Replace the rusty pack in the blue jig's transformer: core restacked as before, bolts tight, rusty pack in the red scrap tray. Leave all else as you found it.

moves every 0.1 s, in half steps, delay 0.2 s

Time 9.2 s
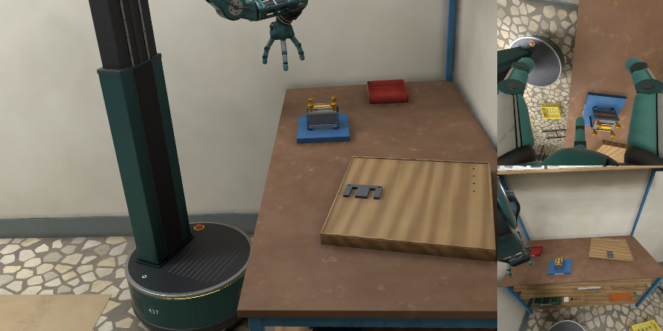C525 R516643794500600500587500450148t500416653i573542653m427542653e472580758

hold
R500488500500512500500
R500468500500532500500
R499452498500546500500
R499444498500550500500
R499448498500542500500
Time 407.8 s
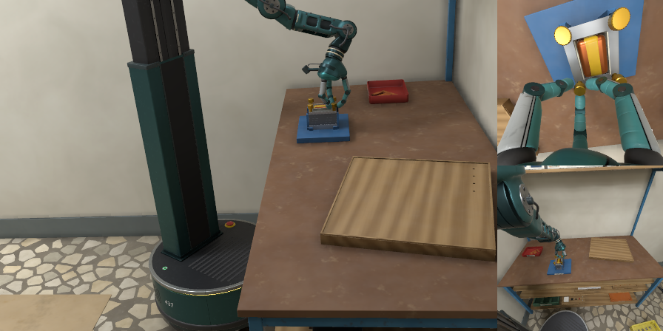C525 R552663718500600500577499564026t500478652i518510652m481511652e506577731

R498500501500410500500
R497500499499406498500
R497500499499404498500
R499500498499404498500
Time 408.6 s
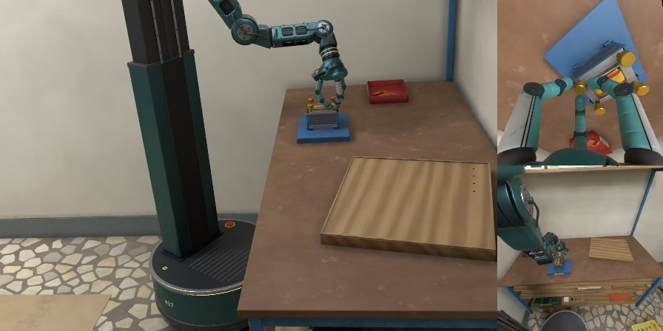C525 R552663719499600501457499590029t500477652i519511652m480512652e479598733

R497502499499404498500
R499500498499408498500
R502498499501440497500
hold
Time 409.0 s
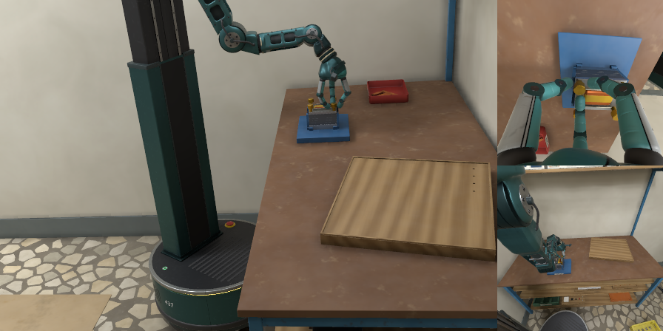C525 R552663718500600500409500542029t500477652i519511652m480512652e471601730

R499500498500496500500
hold
hold
R500500500
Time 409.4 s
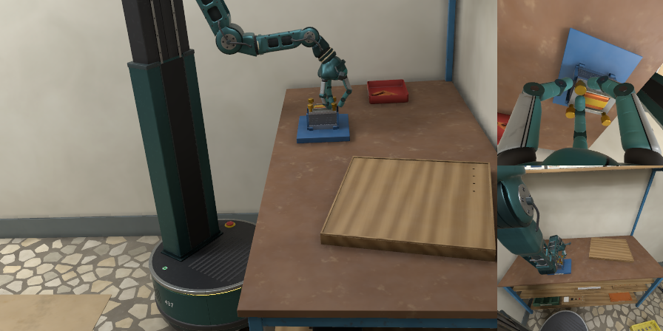C525 R552663718500600500405500532029t500477652i519511652m480512652e470602730

hold
R500502500t500505500i496498500m504498500
hold
R500502500t500505500i496497500m504498500
Rt500505500i495497500m504498500
Rt500505500m504498500
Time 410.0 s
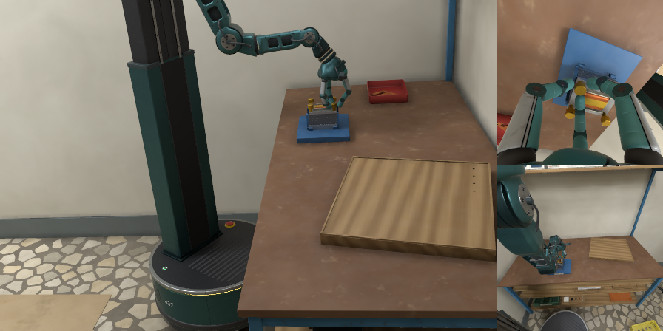C525 R552664718500600500405500533021t500482652i516509653m483510652e470602730

Rt500500499i499500500m504498500
Rt500499499m502499500
Rt500509496i489494494m509495495
R498502501500518500500t500516493i480489489m516490490
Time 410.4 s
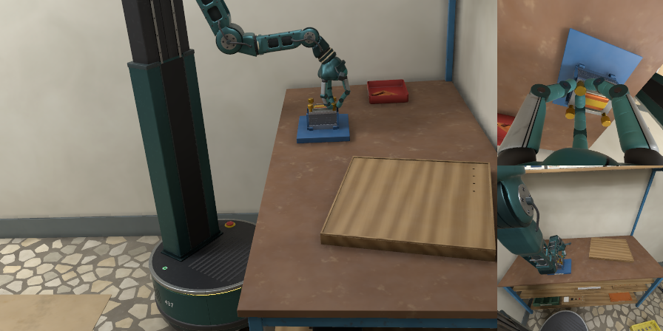C525 R552664718500600500405500533017t500483653i515509653m486508653e470602730

R498502501501556502500t500517492i479488487m519489488
R498500501501584502500t500517492i479488487m519489488
R499500503500596500500t500519491i477487485m521488486
R498500501498586501500t500521489i474485483m523486484
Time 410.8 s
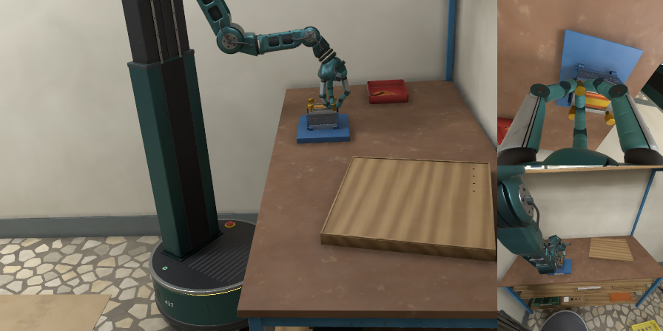C525 R552664718500600501417499556013t500485652i513508652m487507652e473601731

R498500501498562501500t500522488i473485481m525486482
R498500501500542500500
R500500500500492500500
hold
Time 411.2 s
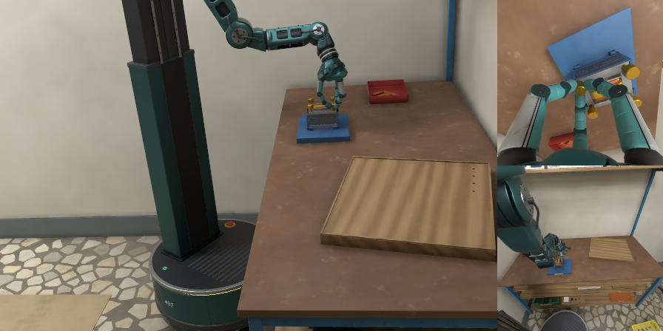C525 R552664718500600500457500590013t500485652i513508652m487507652e479598733

hold
hold
hold
R500498500t500515492i480489488m518490489
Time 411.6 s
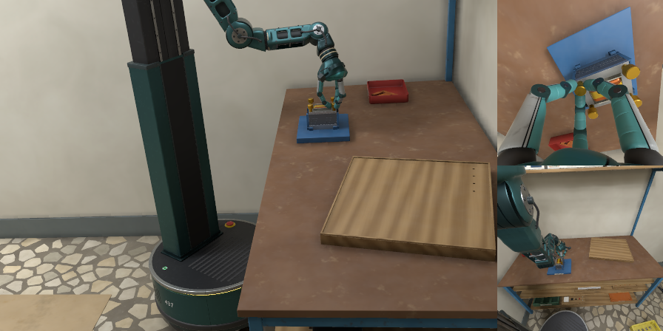C525 R552664718500600500451500587013t500486652i513508652m487507652e478598733

R498496501t500505498i494497497m505497497
Rt500499500i501500500m499500500
Rt500499500i501501500
R500498500t500498500i501501500m499501500
Rt500498499i501501499m498501499
Rt500494499i505503499m495503499
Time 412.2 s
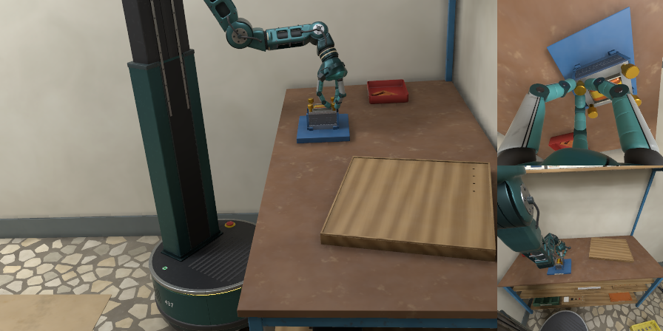C525 R552663718500600500451500587018t500483653i515509653m485508652e478598733

R500496500t500489500i510506500m490506500
R498482501t500485500i514508500m486508501
R494464505t500483500i515509500m484509501
R480448519498498501500t500483500i516509500m484509500
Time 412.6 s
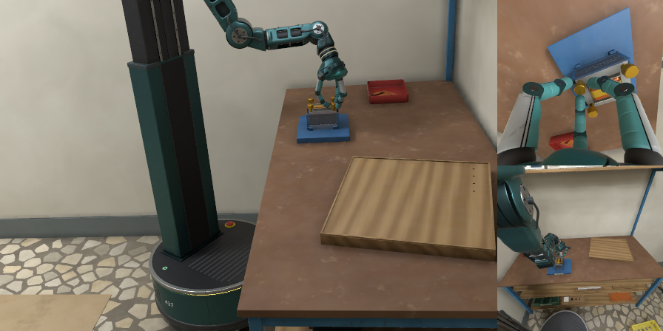C525 R552662718500600500451500587038t500472652i524514652m477514652e477599733

R464438531497496499500
R453436539497496499500
R448438539498496501500
R445442537
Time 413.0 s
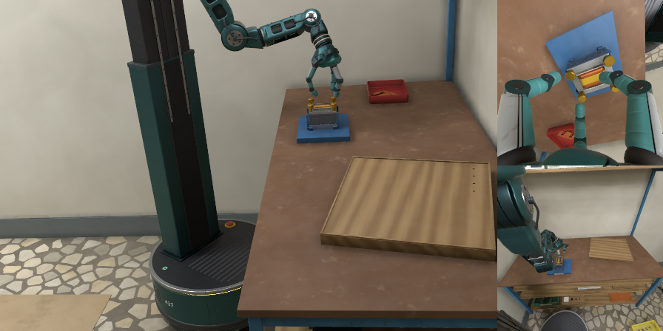C525 R546649724501600498449502586072t500455652i538522652m462522652e471601735

R441444534501498502500
R440448532502498504500
R443456529504496503500
R456468520
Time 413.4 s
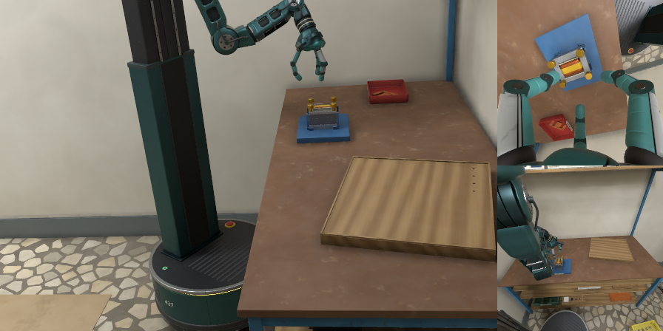C525 R534637732501600499448502585074t500455652i539523652m461523652e463604736

R471480513
R487490504
R496498502501500502500
hold
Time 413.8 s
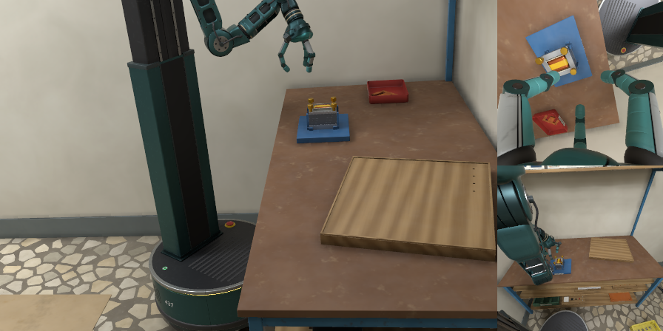C525 R526632735501600500446501584074t500455652i539523652m461523652e459605737

hold
hold
hold
hold
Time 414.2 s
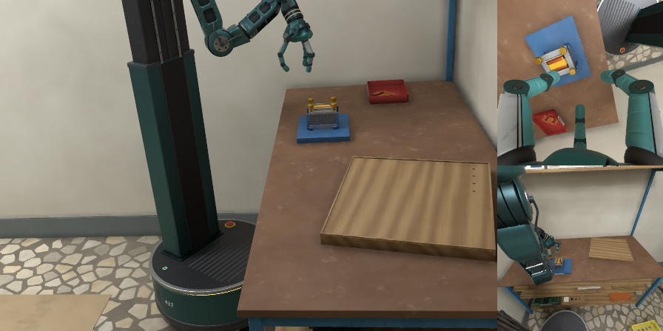C525 R527632735500600500446500584074t500455652i539523652m461523652e459605737

hold
hold
hold
hold
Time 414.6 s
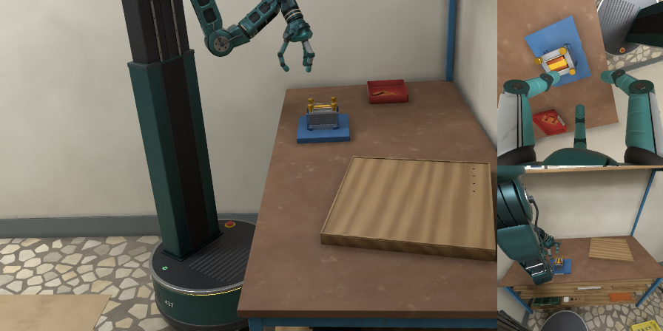C525 R527632735500600500446500584074t500455652i539523652m461523652e460605737

hold
hold
hold
hold
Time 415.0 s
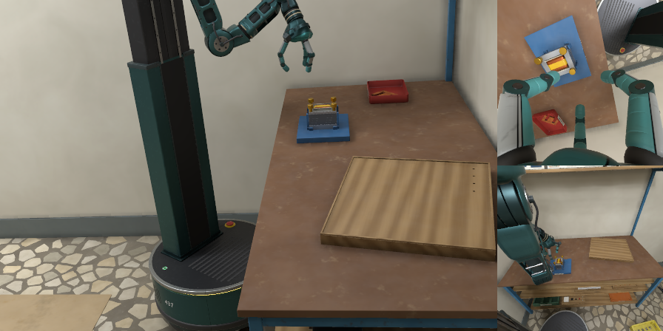C525 R527632735500600500446500584074t500455652i539523652m461523652e460605737

done
